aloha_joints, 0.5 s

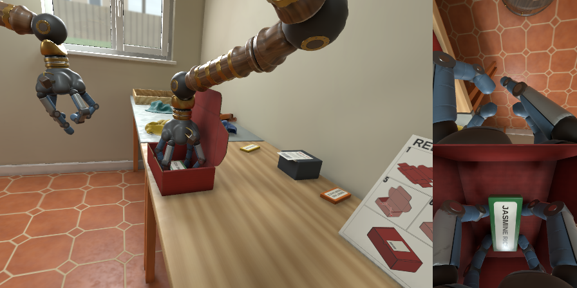R joints 40 76 -114 93 73 -67 -21, 668 -180 22, 1 1 -100, 17 99 1, 80, tips 0 -49 178, 51 1 178, 1 50 178, -49 -1 178. L joints 49 81 -108 117 77 -71 50, 570 144 139, -1 -14 -99, -94 33 -3, 15, tips 0 0 179, 34 0 132, 0 -34 132, -34 0 132. Torso joints 406. Base. Camera -65 -421 380, 94 15 -31, 20 -98 10
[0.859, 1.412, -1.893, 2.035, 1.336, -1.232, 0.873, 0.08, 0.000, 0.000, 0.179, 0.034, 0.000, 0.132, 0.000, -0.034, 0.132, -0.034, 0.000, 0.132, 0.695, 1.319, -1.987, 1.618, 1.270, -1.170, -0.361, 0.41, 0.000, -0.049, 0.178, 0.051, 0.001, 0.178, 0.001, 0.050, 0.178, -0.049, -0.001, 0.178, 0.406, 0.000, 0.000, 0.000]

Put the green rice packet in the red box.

[0.859, 1.412, -1.893, 2.035, 1.335, -1.232, 0.873, 0.07, 0.000, -0.001, 0.178, 0.034, 0.000, 0.132, 0.000, -0.035, 0.132, -0.035, 0.000, 0.132, 0.695, 1.320, -1.987, 1.619, 1.270, -1.170, -0.360, 0.45, 0.000, -0.054, 0.178, 0.056, 0.001, 0.179, 0.001, 0.055, 0.178, -0.055, -0.001, 0.178, 0.406, 0.000, 0.000, 0.000]
